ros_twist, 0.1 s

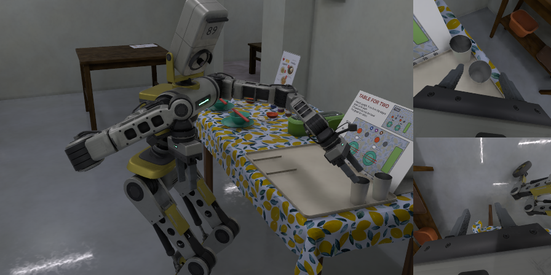R 270 -400 202, 8 -5 -100, -84 53 -9, 56. L 665 40 113, 70 -1 -71, 0 -100 1, 80. Base. Camera 758 -1217 714, -43 82 -37, 89 46 -1

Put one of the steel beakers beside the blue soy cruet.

right_twist: {linear: {x: 0.000, y: 0.000, z: 0.000}, angular: {x: 0.00, y: 0.00, z: 0.00}}
right_gripper: {position: 0.056}
left_twist: {linear: {x: 0.027, y: 0.008, z: -0.126}, angular: {x: 0.06, y: -0.02, z: 0.00}}
left_gripper: {position: 0.080}
cmd_vel: {linear: {x: 0.000, y: 0.000}, angular: {z: 0.00}}
